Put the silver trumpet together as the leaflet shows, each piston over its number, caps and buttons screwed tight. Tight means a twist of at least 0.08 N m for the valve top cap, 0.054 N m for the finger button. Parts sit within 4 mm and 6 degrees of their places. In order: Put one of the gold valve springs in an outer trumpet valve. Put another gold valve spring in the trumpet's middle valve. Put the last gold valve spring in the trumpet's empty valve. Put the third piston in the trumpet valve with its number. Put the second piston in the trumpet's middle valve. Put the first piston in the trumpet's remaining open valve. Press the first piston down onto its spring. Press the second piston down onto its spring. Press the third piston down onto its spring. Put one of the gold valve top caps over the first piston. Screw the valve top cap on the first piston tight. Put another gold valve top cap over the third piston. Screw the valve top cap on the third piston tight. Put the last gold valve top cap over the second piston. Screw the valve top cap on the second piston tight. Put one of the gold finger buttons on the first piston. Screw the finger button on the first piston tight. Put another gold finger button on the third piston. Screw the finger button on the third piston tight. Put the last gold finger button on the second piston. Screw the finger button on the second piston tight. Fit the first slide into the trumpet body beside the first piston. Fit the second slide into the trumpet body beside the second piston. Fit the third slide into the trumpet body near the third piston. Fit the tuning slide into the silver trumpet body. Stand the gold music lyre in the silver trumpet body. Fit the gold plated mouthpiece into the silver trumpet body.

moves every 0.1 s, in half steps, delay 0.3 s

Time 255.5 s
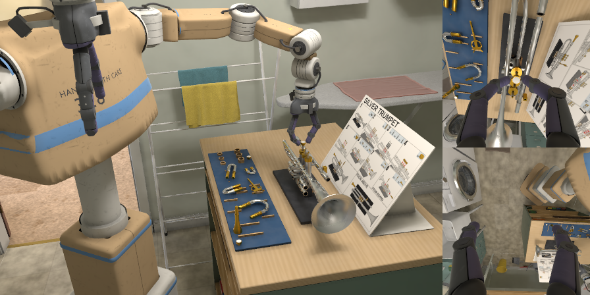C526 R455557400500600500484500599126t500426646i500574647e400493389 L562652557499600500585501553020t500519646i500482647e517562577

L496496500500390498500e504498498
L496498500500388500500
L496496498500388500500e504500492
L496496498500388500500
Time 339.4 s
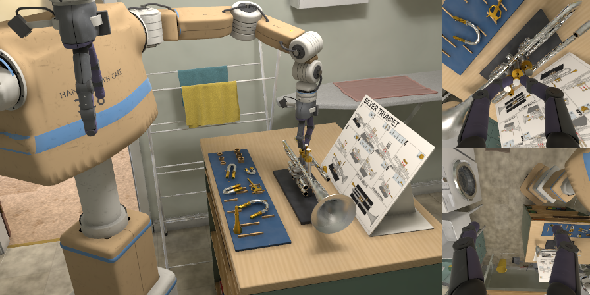C526 R455557400500600500484500599126t500426646i500574647e400493389 L562653551500600500553500585010t500514645i500487646e518560574

L496498498500502500500t500489495i500516493
L498498498500506500500t500487494i500518492
L498496498500516500500
L498496498500552500500t500487494i500519491
L498496496500588498500
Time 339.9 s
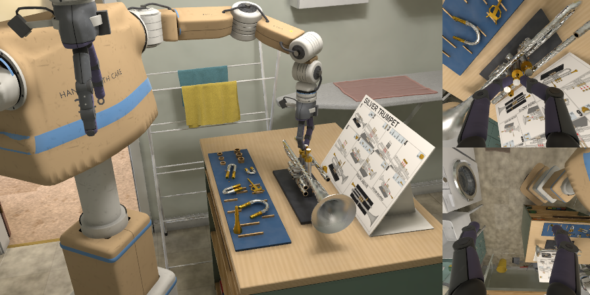C526 R455557400500600500484500599126t500426646i500574647e400493389 L562653551500600500554500584010t500514645i500488646e518561574

L498496496500606498500t500486494
L496496496500608500500i500519491
L496496496500612500500
L496496496500610500500
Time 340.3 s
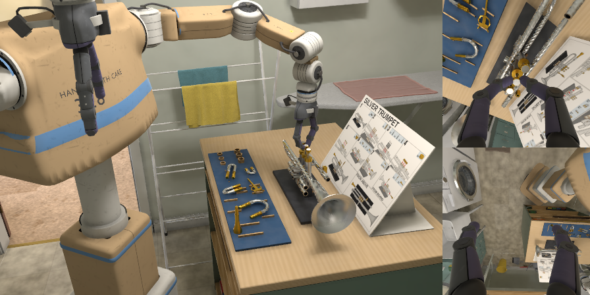C526 R455557400500600500484500599126t500426646i500574647e400493389 L562653551500600500585500552009t500514645i500488645e519559573

L496496494500614500500
L494496494500606500500t500489495i500515494e504500492
L494496496498570500500t500496498i500505498
L492496496498524500500t500501500i500499500
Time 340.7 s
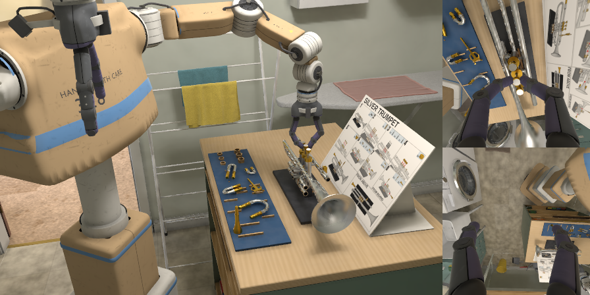C526 R455557400500600500484500599126t500426646i500574647e400493389 L562653551500600500596500474009t500514645i500488645e519556572

L492496496500466500500t500503500i500497500
L494496496500418500500
L496498498500394500500
L498498500500390500500i500499500
